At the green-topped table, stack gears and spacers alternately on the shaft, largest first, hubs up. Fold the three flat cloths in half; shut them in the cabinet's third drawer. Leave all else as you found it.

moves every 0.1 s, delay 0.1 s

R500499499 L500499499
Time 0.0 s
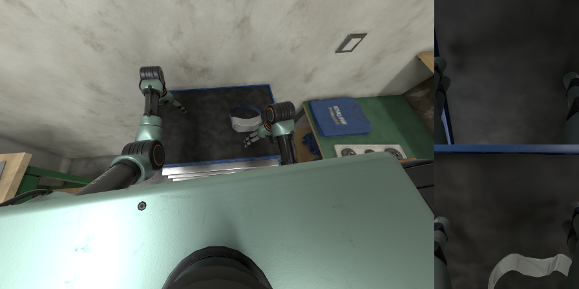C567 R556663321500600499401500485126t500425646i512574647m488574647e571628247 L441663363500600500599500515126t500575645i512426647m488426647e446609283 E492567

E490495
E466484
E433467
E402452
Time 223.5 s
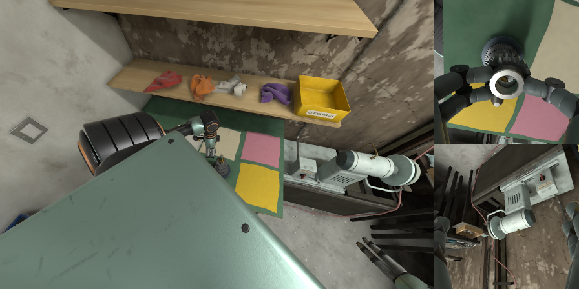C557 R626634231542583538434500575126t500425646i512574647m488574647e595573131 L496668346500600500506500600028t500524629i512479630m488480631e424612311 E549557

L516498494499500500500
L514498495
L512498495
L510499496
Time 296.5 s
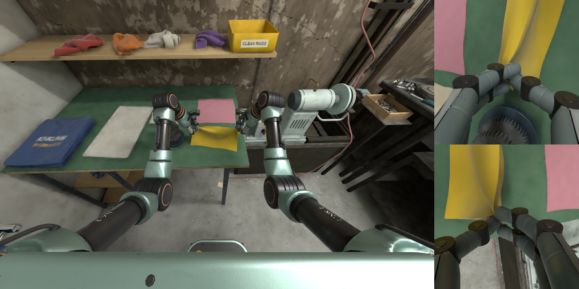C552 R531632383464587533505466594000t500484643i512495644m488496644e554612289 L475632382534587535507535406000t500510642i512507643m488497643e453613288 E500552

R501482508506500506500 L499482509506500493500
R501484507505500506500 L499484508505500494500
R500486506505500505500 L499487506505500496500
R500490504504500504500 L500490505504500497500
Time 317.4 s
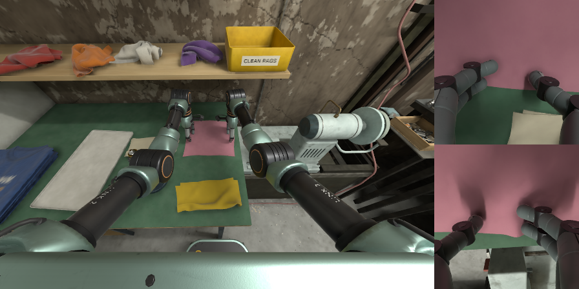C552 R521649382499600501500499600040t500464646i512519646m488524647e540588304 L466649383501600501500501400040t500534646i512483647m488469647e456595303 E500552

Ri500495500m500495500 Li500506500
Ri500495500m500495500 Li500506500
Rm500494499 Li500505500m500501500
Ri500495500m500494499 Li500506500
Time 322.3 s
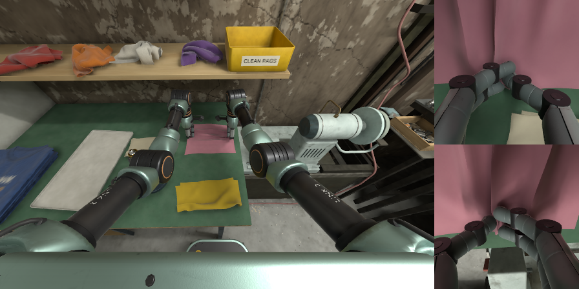C552 R521649383499600501500499600000t500480643i512494644m488497643e540588304 L466649382502600501500501400000t500503644i512502646m488491645e456595302 E500552

R501492499503500505500 L499492498505500498500
R501488498505500507500m500492497 L499488497507500497500
R502486497506500508500m500492496 L500486496508500497500
R502485498506500509500 L500485496509499497500
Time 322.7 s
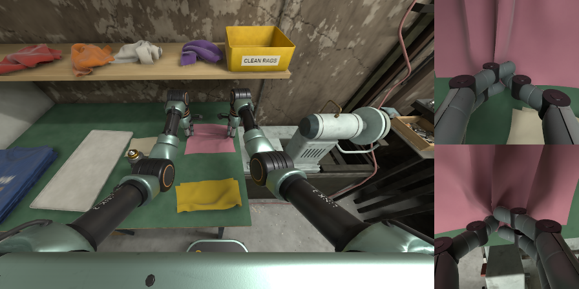C552 R521645382490599507500493600000t500483643i512494644m488496643e541595300 L466645381505599510500510401000t500502644i512502646m488491644e456601298 E500552

R501484499506500510500 L500485497509499497500
R501484499506500510500 L499485497509500496500
R502486499505500508500 L499486497508500497500
R501488499504500507500 L499488498507500498500
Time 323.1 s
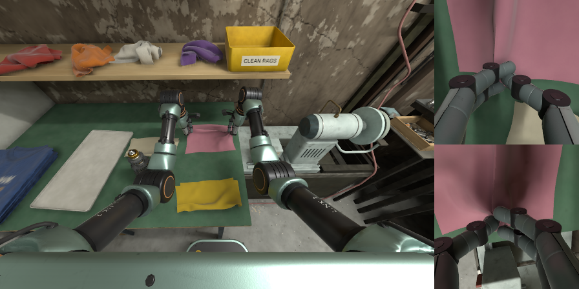C552 R521639382476596516502484599000t500483643i512494644m488496643e544602296 L465639381510597524501524403000t500502644i512502646m488492644e455608292 E500552

R500491499504500506500 L500491498505500498500
R501494499503500504500 L500493498504500498500
R501496499
R500498499500500501500
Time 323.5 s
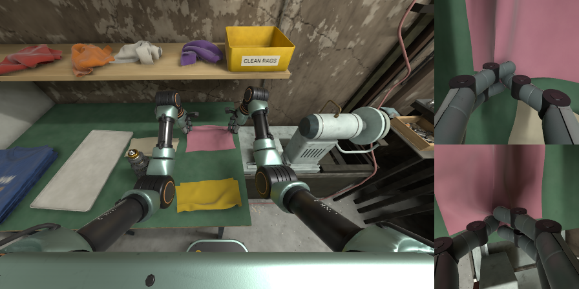C552 R521635383469593521503479598000t500483643i512494644m488496643e546605294 L466636381513594531502531405000t500502644i512502646m488492644e455611289 E500552

hold
hold
hold
hold
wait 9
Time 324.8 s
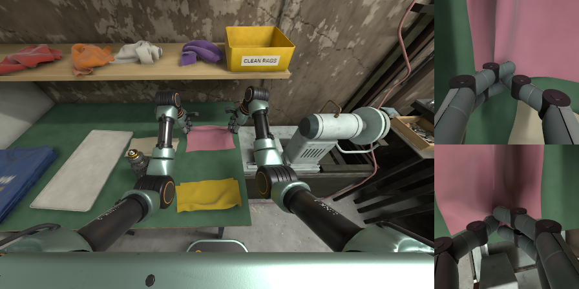C552 R521635383468593521503479598000t500483643i512494644m488496643e546605294 L466636381513594531502531405000t500502644i512502646m488492644e455611289 E500552

hold
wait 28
R501496499501500501500 L500496499501500500500
R501493500503501502500 L501493500503500499500
R501490500504501503500 L501490500504500499500
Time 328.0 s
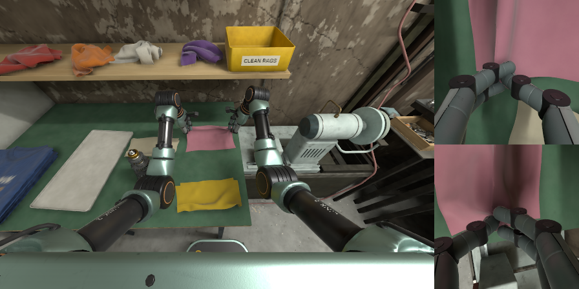C552 R521634383467592522504478598000t500483643i512494644m488496643e547605294 L466635381513594532502532405000t500502644i512502646m488492644e455611289 E500552

R502487500505500504500 L501487500505500498500
R503483501506500506500 L502485501507500498500
R503481502507500507500 L502483501508500498500
R503480502508501507500 L502481501509500497500
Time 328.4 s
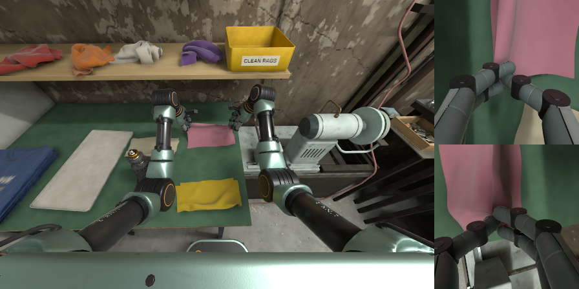C552 R522628384461587529506471595000t500483643i512494644m488496643e549607293 L466629382515590540503540408000t500502644i512502646m488492644e455612288 E500552

R502481502508501507500 L502481502509500497500
R502480502508501507500 L501481502508500497500
R503481502508500507500 L501482501508500497500
R502483502507500506500 L501484501507500498500
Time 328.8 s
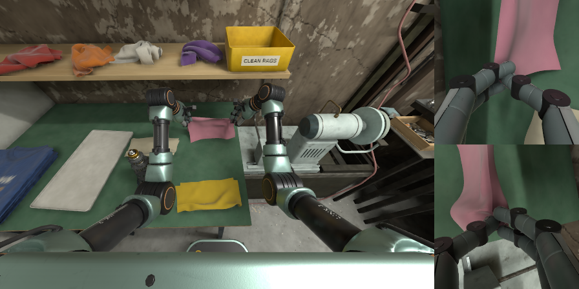C552 R523620386453578540511460591000t500483643i512494644m488496643e552610291 L467621383519583551505551414000t500502644i512502646m488492644e455614286 E500552

R502486501505501505500 L501487501506500498500
R502489501504500504500 L501489501505500498500
R501493500503500503500 L500492499503500499500
R500496500
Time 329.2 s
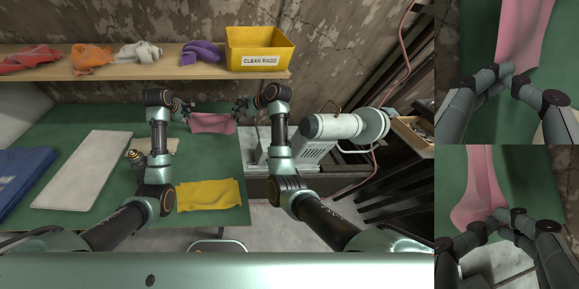C552 R524614387447572546514454588000t500483643i512494644m488496643e555611290 L467616384522578558507558419000t500502644i512502646m488492644e455615285 E500552

R500498499 L501498499501500500500
hold
hold
hold
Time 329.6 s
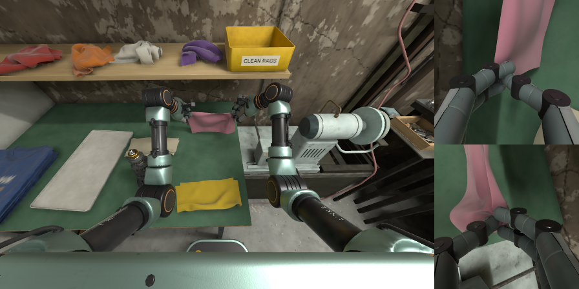C552 R524614387447571547515454587000t500483643i512494644m488496643e555611290 L468615384522578559507559420000t500502644i512502646m488492644e455615284 E500552

hold
hold
hold
hold
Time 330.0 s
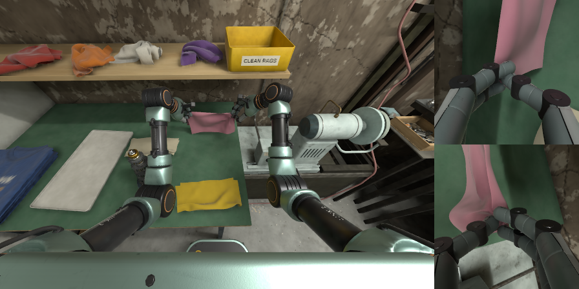C552 R524614387447571547515454587000t500483643i512494644m488496643e555611290 L468615384522578559507559420000t500502644i512502646m488492644e455615284 E500552

hold
hold
hold
hold
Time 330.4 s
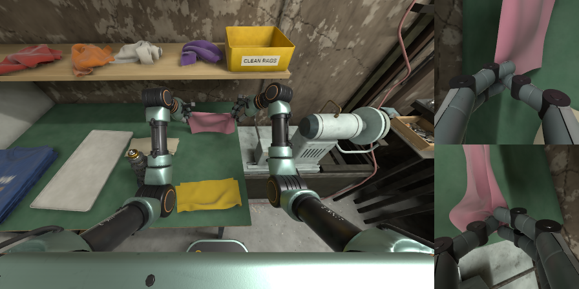C552 R524614387447571546515454587000t500483643i512494644m488496643e555611290 L468615384522578559507559420000t500502644i512502646m488492644e455615284 E500552

hold
hold
hold
hold
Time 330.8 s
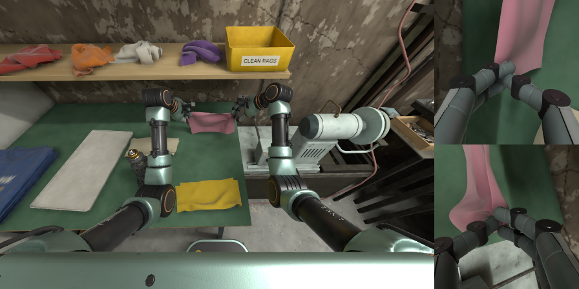C552 R524614387447571546515454587000t500483643i512494644m488496643e555611290 L468615384522578559507559420000t500502644i512502646m488492644e455615284 E500552

hold
hold
hold
hold
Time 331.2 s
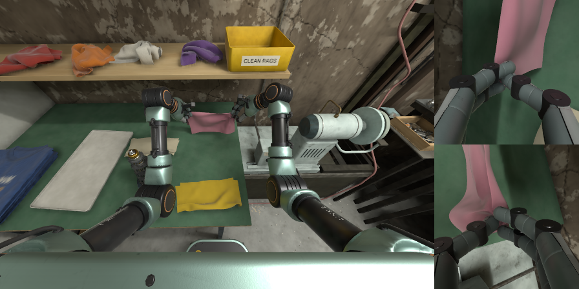C552 R524614387447571546515454587000t500483643i512494644m488496643e555611290 L468615384522578559507559420000t500502644i512502646m488492644e455615284 E500552

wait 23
R500499500 L499499500 B499500500
R499499502 L499499502 B498500500
R499498503 L499498504 B496499500
R499498505 L499498505 B494499500
R499498507 L499499506 B492499500
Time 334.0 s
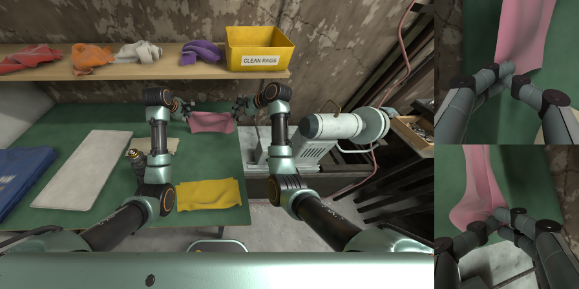C552 R523614388447571546515454588000t500483643i512494644m488496643e555611290 L467615385522578559507559420000t500502644i512502646m488492644e455615285 E500552

R498498508 L498499508 B490498500
R498499509 L498499510 B488498500
R498499512 L498498512 B487498500
R498498512 L498498512 B487498500
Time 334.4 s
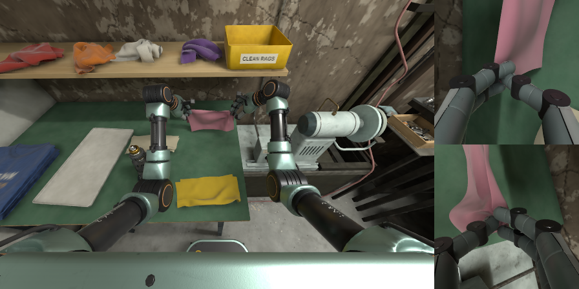C552 R523614392447571546515454588000t500483643i512494644m488496643e555608293 L467615389522578559507559419000t500502644i512502646m488492644e454613288 E500552

R498498513 L497499513 B486497500
R498499514 L498499514 B485497500
R498499515 L498498514 B484498500
R497499514 L497498513 B484498500
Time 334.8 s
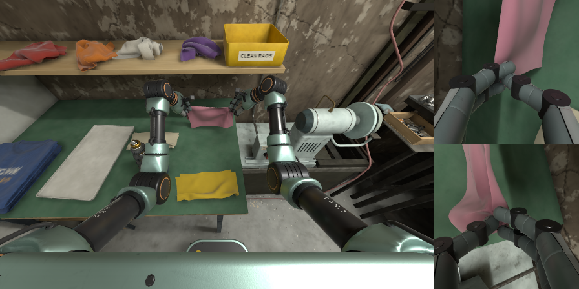C552 R522614398447571546515454588000t500483643i512494644m488496643e555603297 L466615396522578559507559419000t500502644i512502646m488492644e452609292 E500552

R497498513 L496499514 B485497500
R497498513 L497499514 B485497501
R499499514 L499499514 B485498501
R498499512 L498498512 B487498500
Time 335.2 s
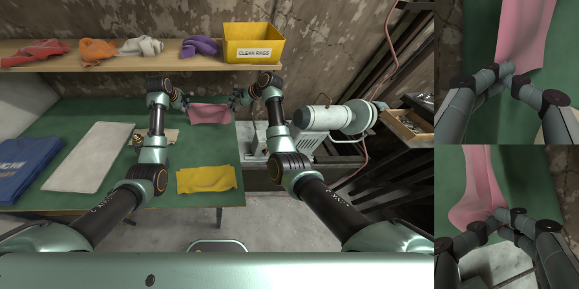C552 R520614405447571546515454588000t500483643i512494644m488496643e555597302 L464616403522578559507559419000t500502644i512502646m488492644e450604296 E500552

R498498511 L497499510 B488498500
R498499510 L498499510 B488498500
R499499509 L499499509 B489498500
R499498506501500500500 L499498506 B492499500
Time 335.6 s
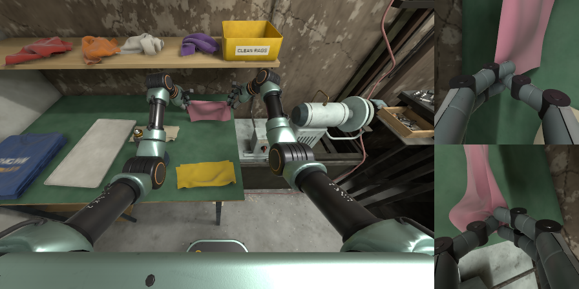C552 R520614411447571546515454588000t500483643i512494644m488496643e555590306 L464616408522578559507559419000t500502644i512502646m488492644e449600300 E500552

R499499505 L499499506 B493499500
R499499504 L499499505 B495499500
R499499501 B497499500
R500498500
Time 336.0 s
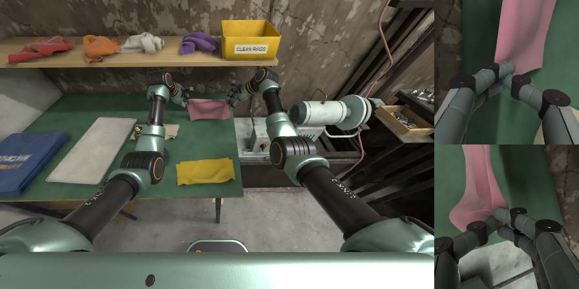C552 R519614414447571547515454587000t500483643i512494644m488496643e555586308 L463615411522578559507559419000t500502644i512502646m488492644e448597302 E500552

L500499499
hold
hold
hold
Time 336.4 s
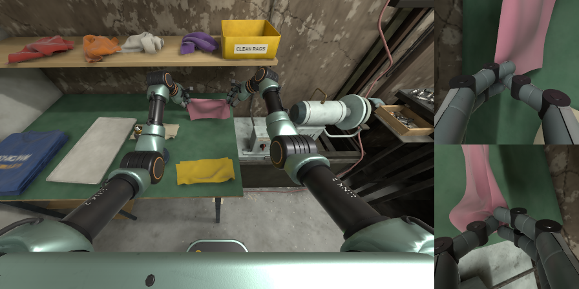C552 R519614414447571547515453587000t500483643i512494644m488496643e555585308 L463615411522578559507559420000t500502644i512502646m488492644e448597302 E500552

hold
hold
hold
hold
